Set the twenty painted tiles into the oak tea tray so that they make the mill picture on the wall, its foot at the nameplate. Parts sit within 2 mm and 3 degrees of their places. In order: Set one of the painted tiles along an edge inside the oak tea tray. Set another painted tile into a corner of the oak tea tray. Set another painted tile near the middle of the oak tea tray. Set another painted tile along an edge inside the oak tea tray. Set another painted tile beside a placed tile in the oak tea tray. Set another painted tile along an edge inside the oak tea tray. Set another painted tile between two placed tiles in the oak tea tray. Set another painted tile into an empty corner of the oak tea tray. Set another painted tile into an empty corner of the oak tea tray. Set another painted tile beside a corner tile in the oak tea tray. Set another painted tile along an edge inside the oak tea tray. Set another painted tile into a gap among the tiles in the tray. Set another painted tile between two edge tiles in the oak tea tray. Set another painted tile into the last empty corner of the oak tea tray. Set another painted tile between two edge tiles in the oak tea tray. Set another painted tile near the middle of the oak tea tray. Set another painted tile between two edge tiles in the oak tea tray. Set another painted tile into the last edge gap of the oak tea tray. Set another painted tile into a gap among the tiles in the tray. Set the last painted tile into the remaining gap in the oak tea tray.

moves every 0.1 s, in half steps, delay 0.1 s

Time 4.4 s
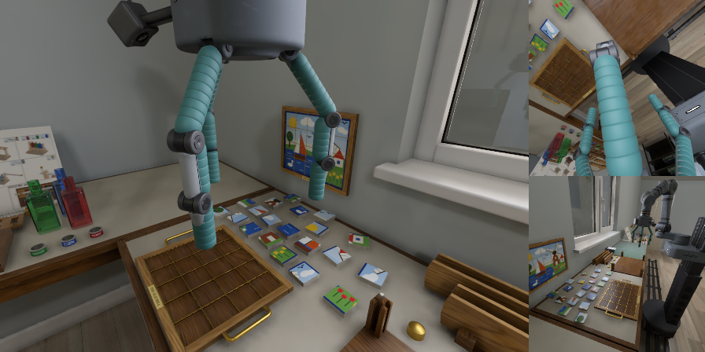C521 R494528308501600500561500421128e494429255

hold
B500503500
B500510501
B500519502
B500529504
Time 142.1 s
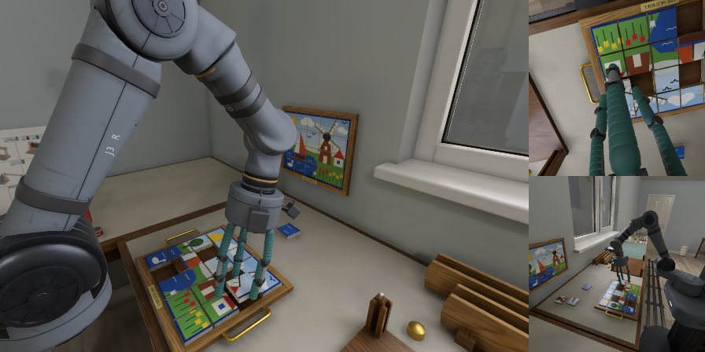C521 R484593346478596483410486540061e466483330

hold
hold
hold
R500510500
R499518498
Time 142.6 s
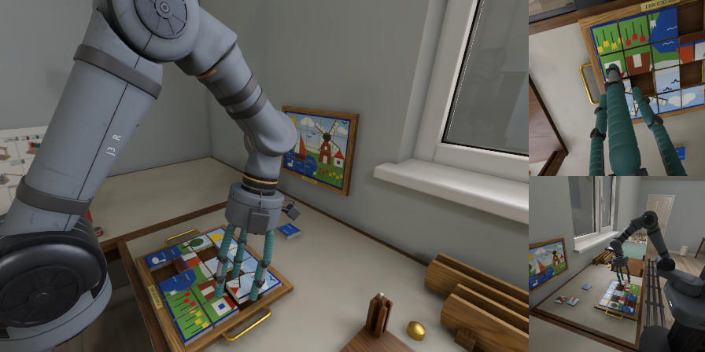C521 R484594346478596483409486540061e467483330

R499520498
R500516500
R503508501
R504504502502500499510
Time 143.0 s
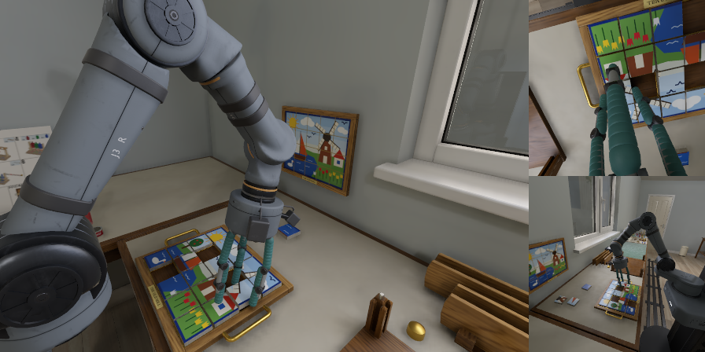C521 R484598346478596483409486540061e468485332

R504502502500500500509
hold
hold
hold
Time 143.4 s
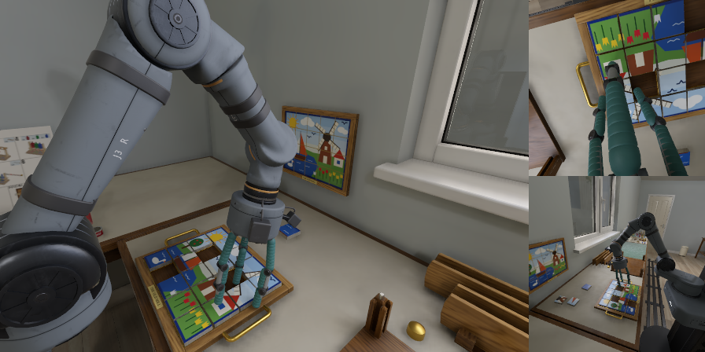C521 R485598346478596483409486540070e469485332

hold
R500484500
R502470503500496500500
R508468514502488499500
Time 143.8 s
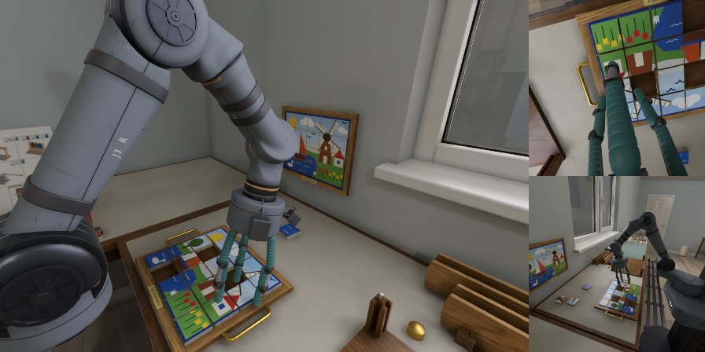C521 R485596346478596483409486540070e468485332

R515476529502478499500
R530482550502460499500
R541488569502446499500
R551494586502434499500
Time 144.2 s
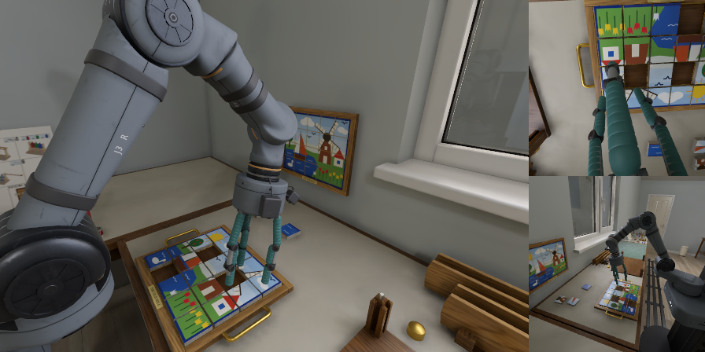C521 R490591354483596480403486518070e467485335

R558498594503428498500
R562500601505424497500
R563502602505422497500
R561506603505424497500
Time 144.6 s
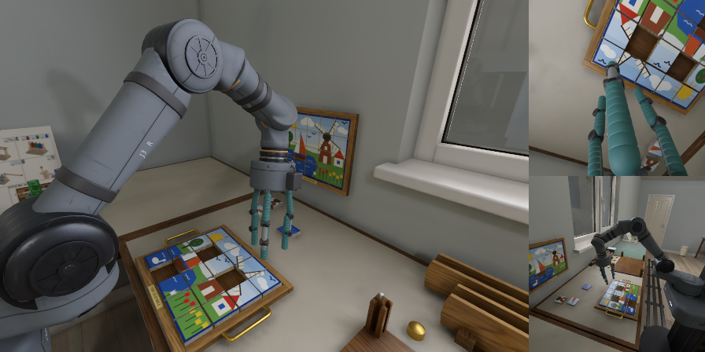C521 R500590372494597476405487472070e469493351

R561508603506424499500
R558510598504430500500
R551514586504438500500
R539516565505454497500
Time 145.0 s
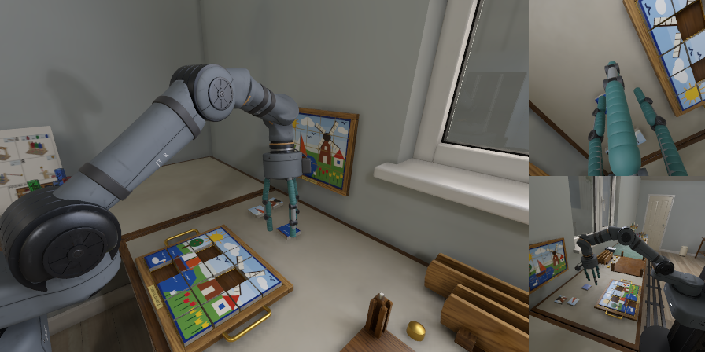C521 R514592396507598479438487422070e472505366

R528516544503468498500
R516512523503484498500
R508510509502494499500
R504504502
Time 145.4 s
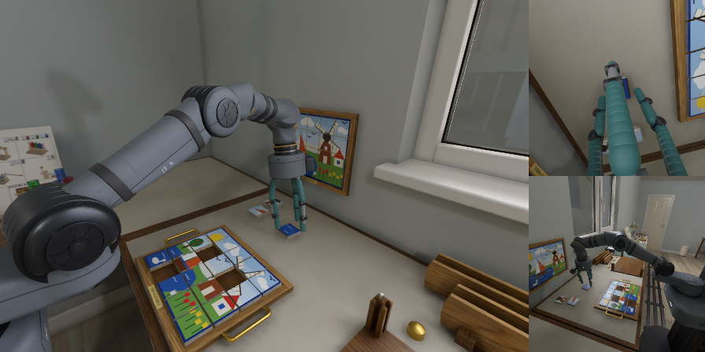C521 R519595404511598482455489411070e473513372

hold
hold
hold
R499514498500502500500
R500526500
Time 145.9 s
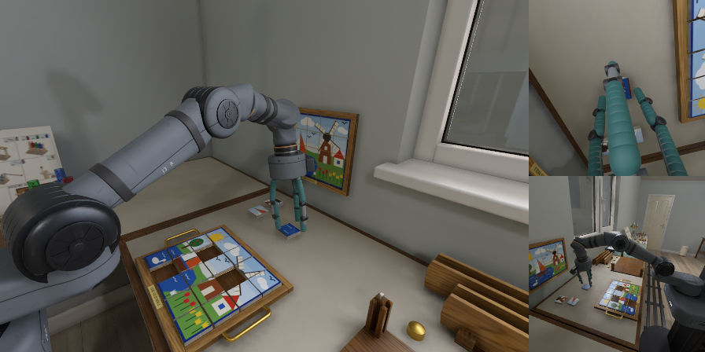C521 R519595404511598483456489411070e473514373

R498526501500502500500
R498518501500502500487
R500508500
hold
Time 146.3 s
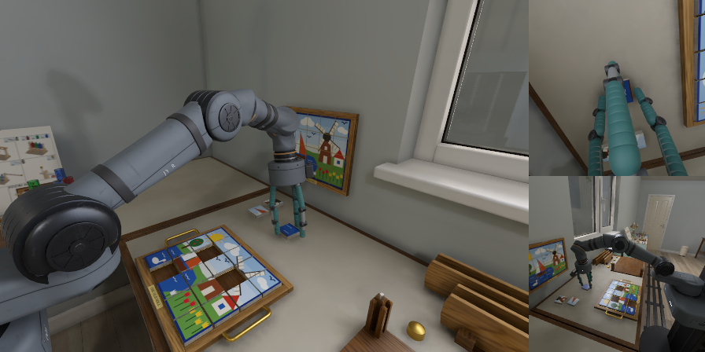C521 R519600404511598482454489412070e474516373

R502500499
hold
hold
hold
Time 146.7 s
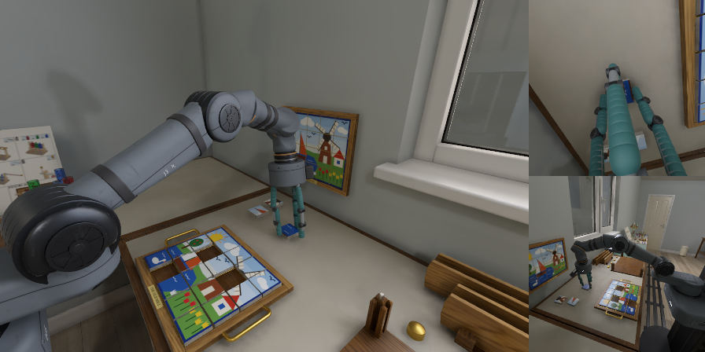C521 R519601404511598482454489412061e474516373

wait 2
R500482500
R497464499502496499500
R490458494500486500500
R482466490500476500500
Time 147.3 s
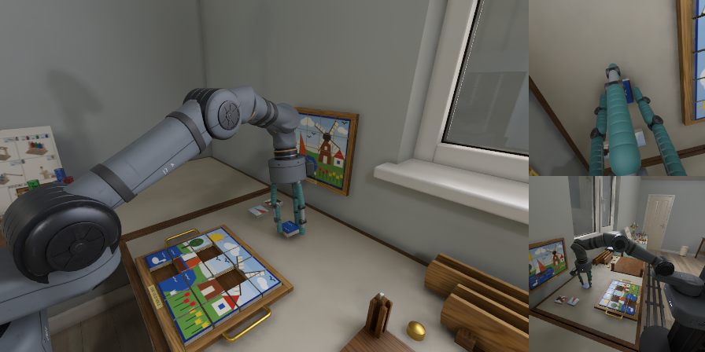C521 R519598404511598483454489412061e473513372

R470476485497458499500
R457482479497442499500
R445488474499430498500e460436440
R439494471499422498500
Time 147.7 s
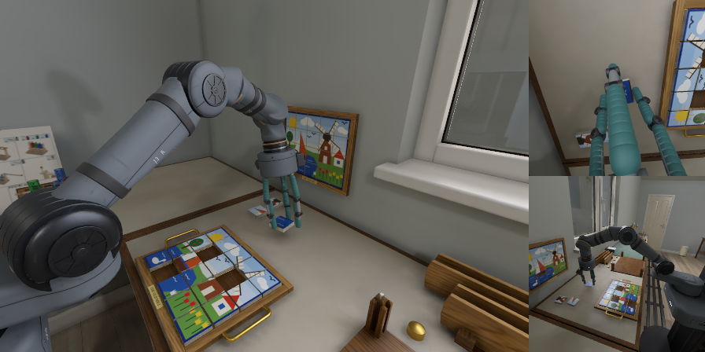C521 R515592402516598485478489403061e467502366

R436498470497418499500
R433500472497418499500
R433500472499420498500
R430500472500418500500
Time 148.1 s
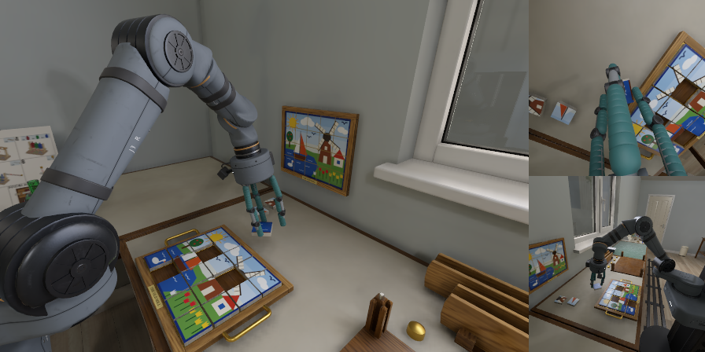C521 R500590396525597498542487410061e458489351

R427498471500416500500
R425500472500418500500
R424500470500418500500
R423500469500418500500
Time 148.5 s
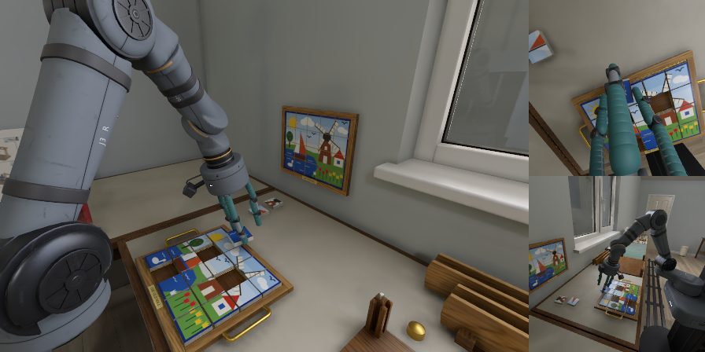C521 R484590390523596514586486452061e450481337

R423500469500418500500
R422500467503418501500
R420500466503418501500
R420500463501418502500
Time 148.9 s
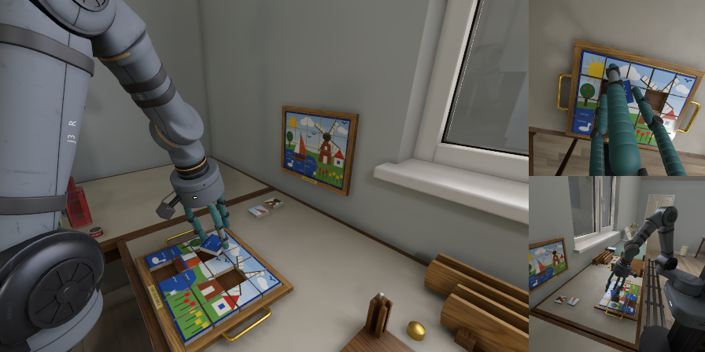C521 R467590383512596527598485511061e445477324

R419500462501416502500
R419502462502418503500
R426504465503424505500
R435506469501434506500
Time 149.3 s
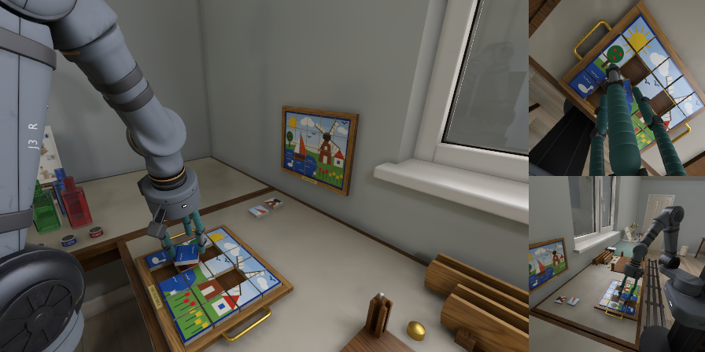C521 R450590374495595530573483566061e443476314

R451506476500450504500
R466506483499466503500
R482506492499482503500
R495506499
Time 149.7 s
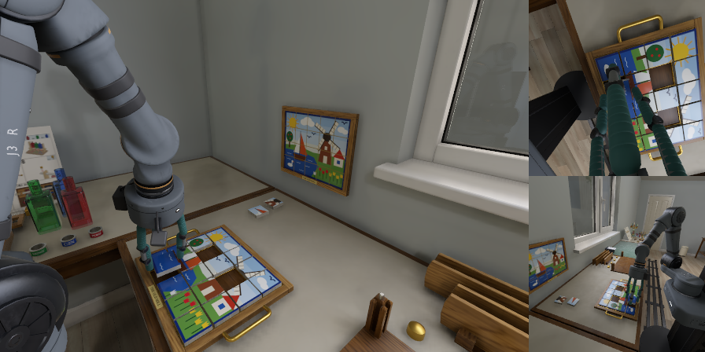C521 R439592368482595526543484589061e442477312

hold
R500502500500500500500
hold
hold
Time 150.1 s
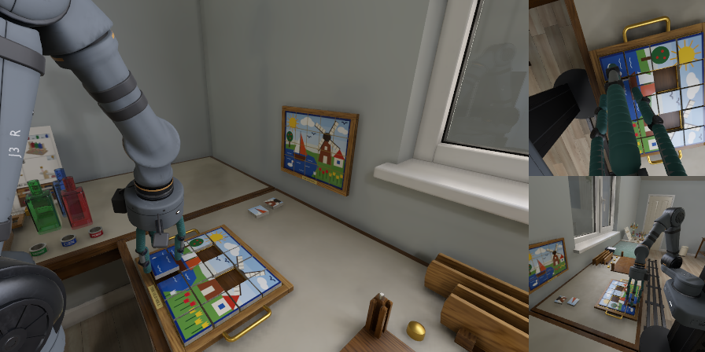C521 R438593368480595526540484590061e443477313

R499508503
R499518503500502500500
R500520500
R501516497
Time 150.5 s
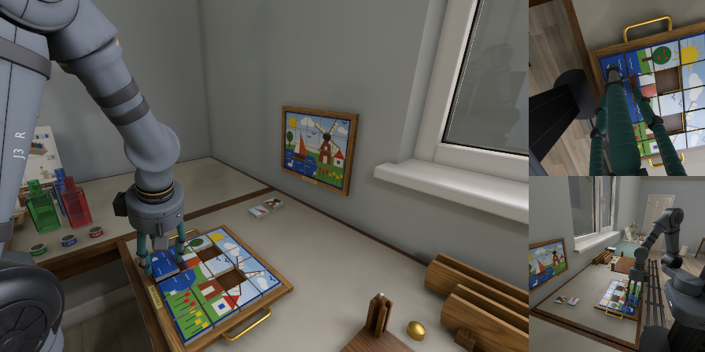C521 R438595369480595526541484590061e443478315

R502508496
R503502498500500500510
R503500498500500500509
R502500499
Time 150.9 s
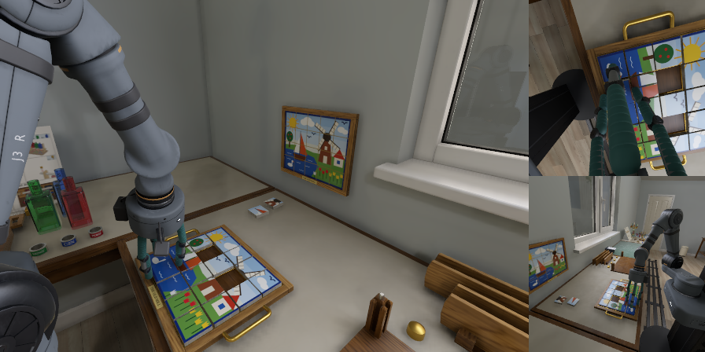C521 R439596368480595526541484590063e443479316

hold
hold
hold
R500488500
R502476503500502500500
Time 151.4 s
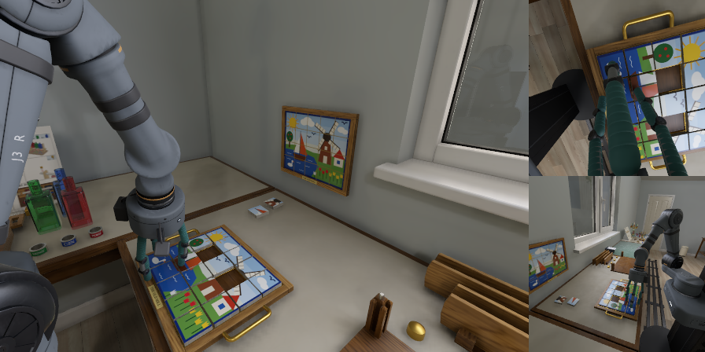C521 R439596368480595526541484590070e443479315

R513474518499510498500
R525480534497520499500
R545486560497534499500
R562490582497548499500
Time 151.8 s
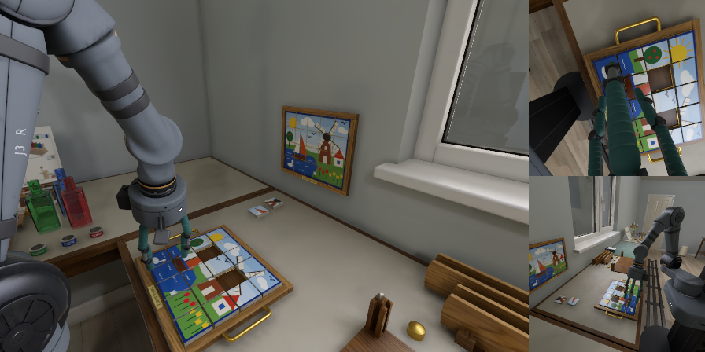C521 R441592371483595527548484586070e443477315

R575494600496558498500
R582498607495564499500
R587500611495568499500
R588502610496568498500
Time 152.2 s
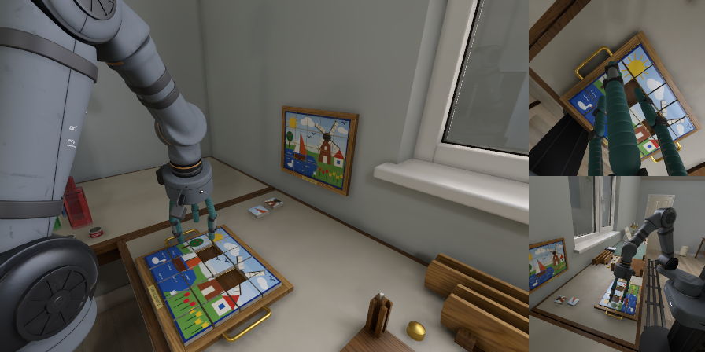C521 R454590388493596528574486566070e447480329

R588502610496568498500e520538597
R588502610496568498500e522548601
R590504609496568498500
R588506606497568499500
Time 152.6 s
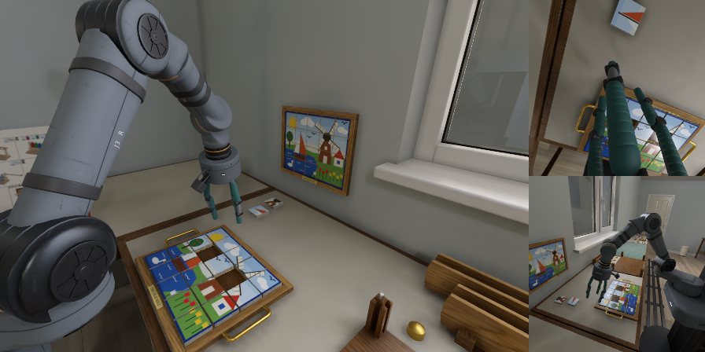C521 R476590415507597523598489516070e453488351

R581510598497562499500
R570514584497554499500
R553516562500542500500
R534516542502526499500
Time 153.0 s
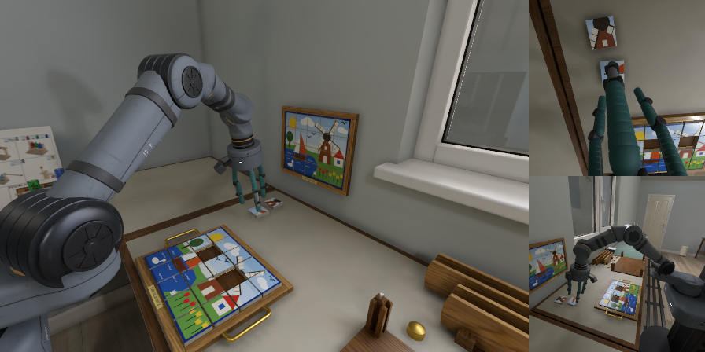C521 R493592435514598514595490471070e458503374

R519512521501514497500
R508510509
R502506503
hold
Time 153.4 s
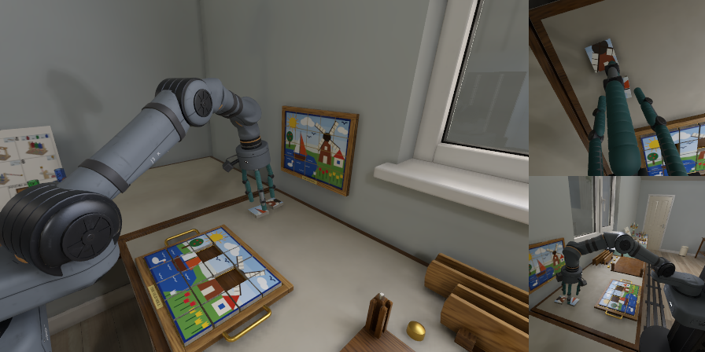C521 R498595441517598511590489459070e459510381

hold
hold
R500514500
R500526500
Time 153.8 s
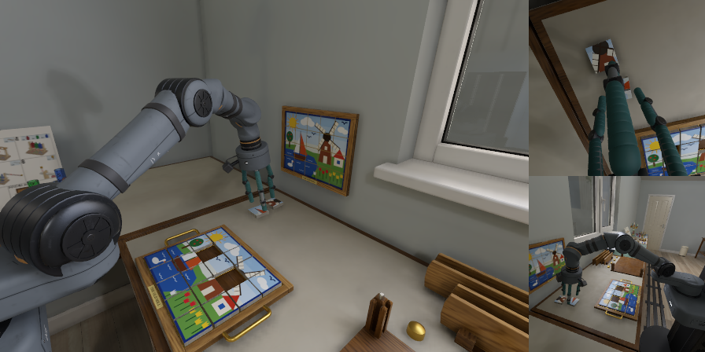C521 R498595441517598512591489459070e459510381

R500526500
R500518500500500500487
hold
R500502500
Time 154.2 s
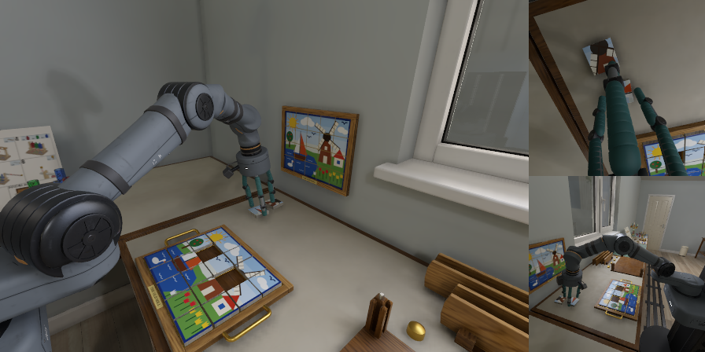C521 R498600441517598512591489459070e460512381

R501500502
hold
hold
R500500500500500500495
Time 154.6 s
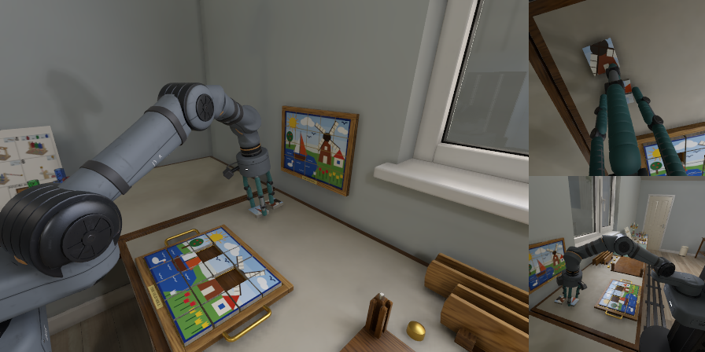C521 R498600441517598512591489459061e460512382

R500498500
R499482498
R500464496500502500500
R493460483502512499500
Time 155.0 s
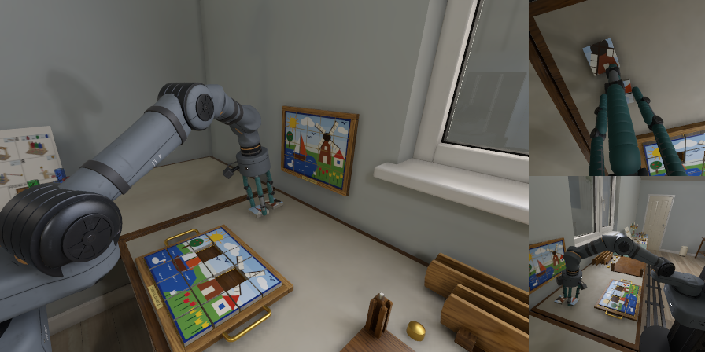C521 R498599441517598512591489459061e459512381

R485466467502524499500
R474474444501540497500
R464482419499556498500
R454490402499568498500
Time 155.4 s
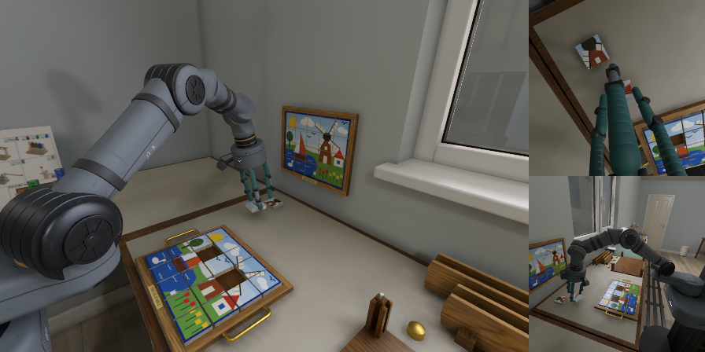C521 R495592434520597510582489444061e456502375

R449494393498576497500
R444498389498578497500
R443500387495578496500
R441500388495580496500e476476459
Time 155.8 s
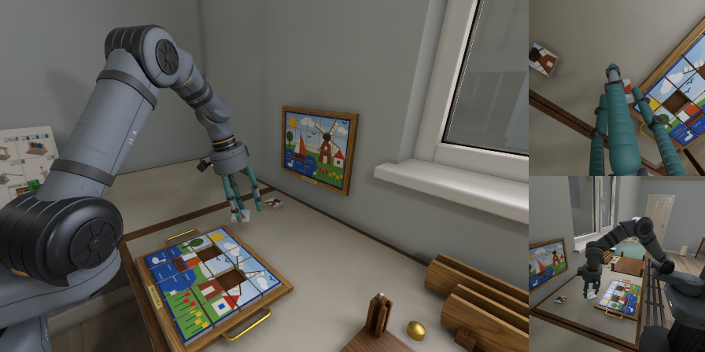C521 R484590412526597499541488410061e448490364

R439502389495580496500e479480464
R443504396495574499500
R449506414496564500500
R460508436496550500500
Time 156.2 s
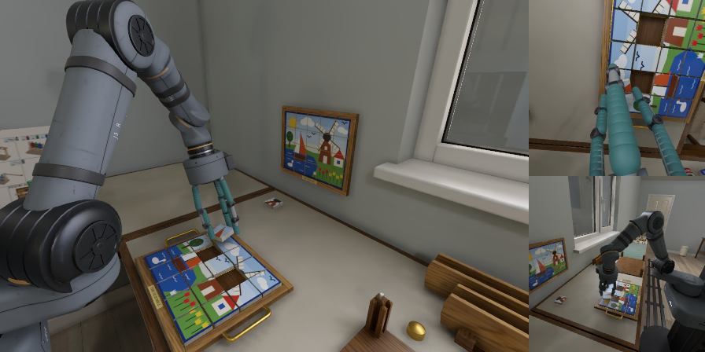C521 R473590391525596485492487401061e443484355

R475506457496532500500
R485506479496518500500
R493506492
hold
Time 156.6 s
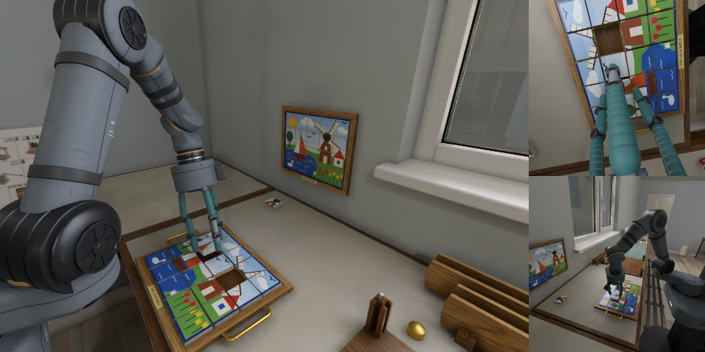C521 R466592379519595476461485409061e442483353

hold
hold
R501510502
R501520502
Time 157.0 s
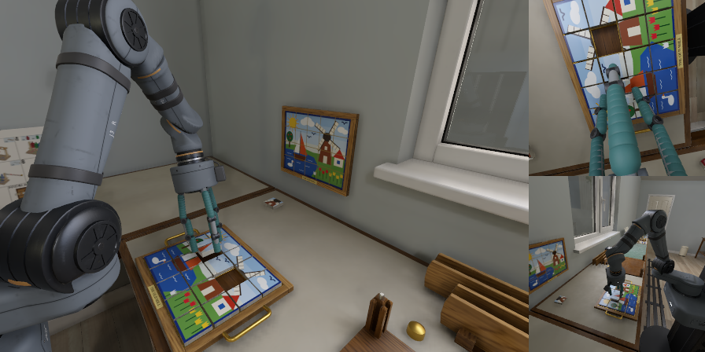C521 R465592378519595475460484410061e442483353

R501520502500502500500
R500514500
R498506501
R498502504500500500510
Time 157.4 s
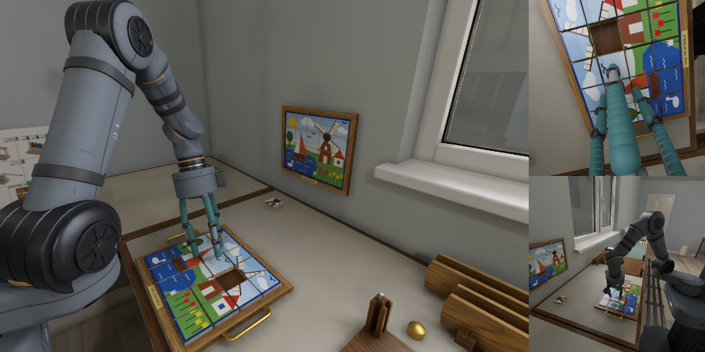C521 R465596379518595475459484410061e443485356

R498500504500500500509
hold
hold
hold
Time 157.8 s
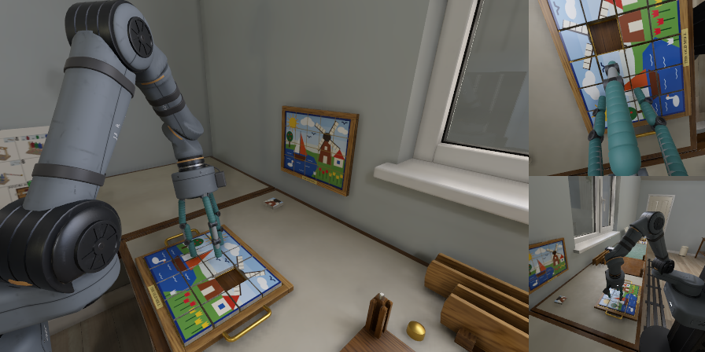C521 R465596379518595475459484410070e443485356

hold
R500488500500498500500
R502476503500496500500
R512474516500490500500
R522480533500480500500
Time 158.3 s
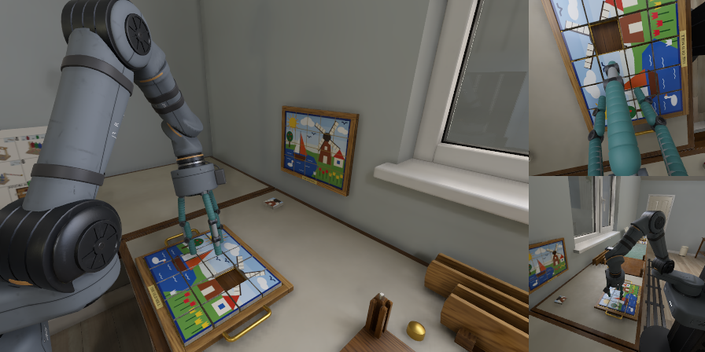C521 R465594379519595475461484409070e442484355

R538486557499464498500
R551490579499450498500
R562494598499438498500
R570498610501432497500
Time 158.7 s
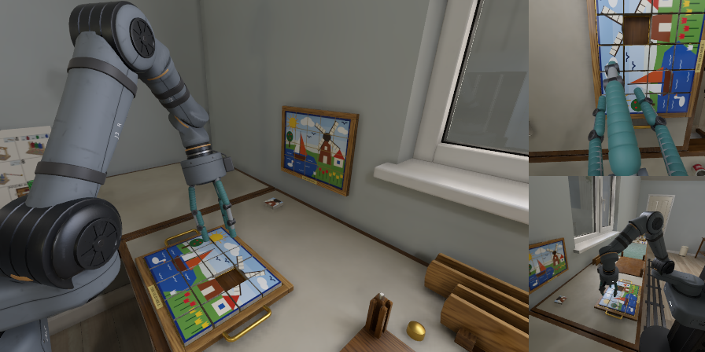C521 R471591388524595479479484404070e443486359

R573498615501428497500
R571498616502428496500
R569500617502428496500
R566500616502428496500
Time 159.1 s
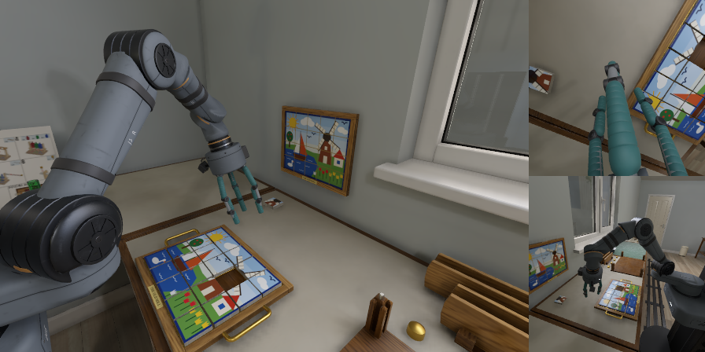C521 R488590415532595494534483408070e448493369

R566502616505428497500
R565504615505430497500
R559508604505436497500
R549512594505442497500
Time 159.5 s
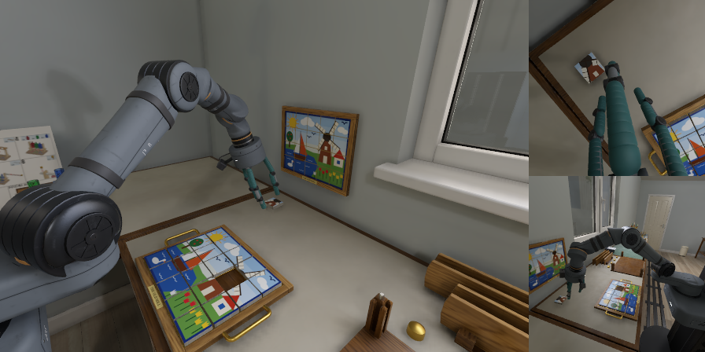C521 R500590436532594509572482433070e455505379

R537514571505456497500
R526514548503470498500
R514512527503484498500
R505510513
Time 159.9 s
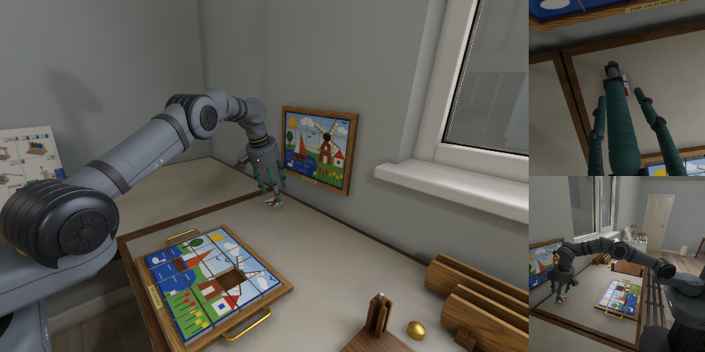C521 R509593453527594522591482464070e461519387

R502504503
hold
hold
R500514500
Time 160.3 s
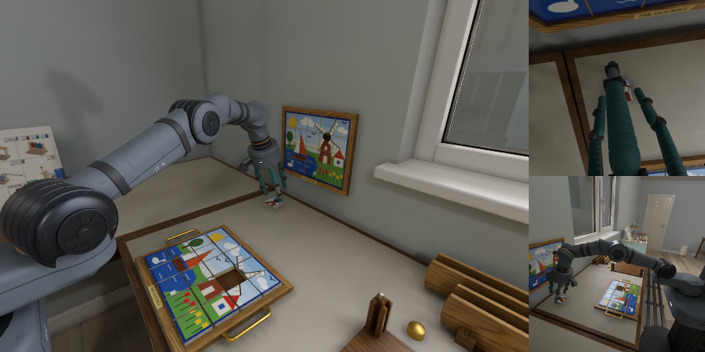C521 R511595455527593524593482468070e461521387

R500526500
R499526498
R499516498500500500487
R500506500
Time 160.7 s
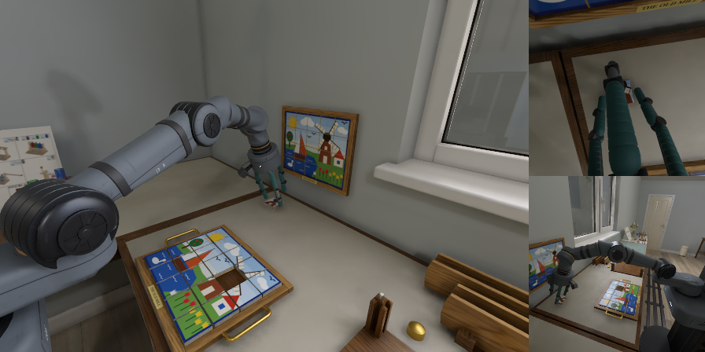C521 R511599455526593524593482467070e462522387

R501502502
hold
hold
hold
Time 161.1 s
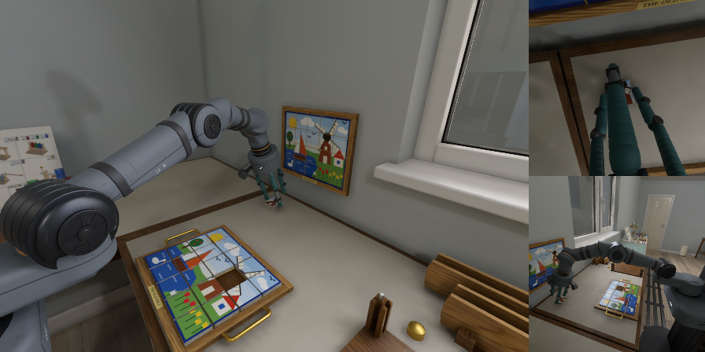C521 R511599455526593524593482467061e462522387

R500500500500500500495
hold
hold
R500482500
R500464496
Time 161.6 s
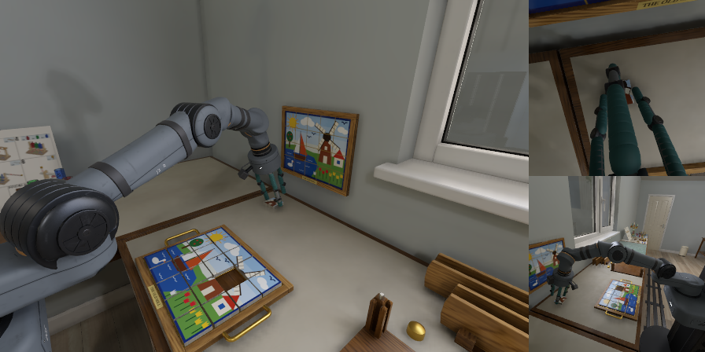C521 R511599455526593524593482467061e462522387

R494458482
R490466464502502499500
R482474438
R474482413502502499500e493418418
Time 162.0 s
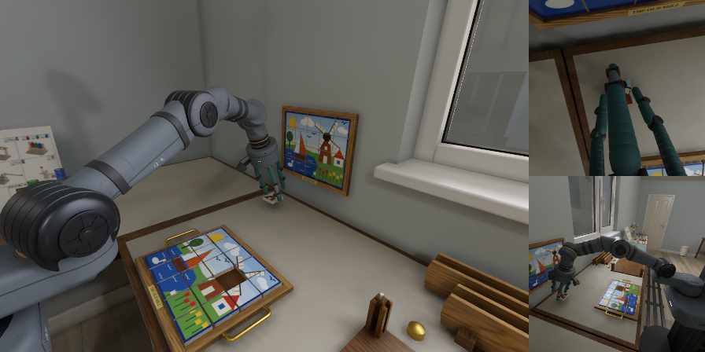C521 R510593453527593524593482467061e461514383

R466490392502504499500e488418405
R464496380500504500500e484426402
R462500376499504498500
R462502376499504498500
